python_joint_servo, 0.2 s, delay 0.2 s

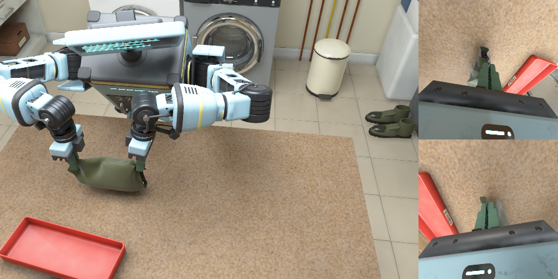R joints 148 31 -98 105 109 -89 -15, 488 -116 109, 2 0 -100, -100 6 -2, 3. L joints 146 33 -89 105 107 -87 -20, 497 95 143, 10 -15 -98, 99 -4 11, 3. Torso joints 278. Base. Camera 1219 374 995, -71 -8 -70, -11 99 1
right.servo_j([2.590, 0.544, -1.704, 1.826, 1.908, -1.562, -0.255])
right.gripper.move(0.003)
left.servo_j([2.550, 0.579, -1.561, 1.833, 1.868, -1.517, -0.346])
left.gripper.move(0.003)
torso.move(0.278)
base.move(0.000, 0.000, 0.000)

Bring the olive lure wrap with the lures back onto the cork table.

right.servo_j([2.618, 0.549, -1.706, 2.020, 1.940, -1.507, -0.111])
right.gripper.move(0.005)
left.servo_j([2.554, 0.668, -1.545, 2.032, 1.960, -1.517, -0.192])
left.gripper.move(0.000)
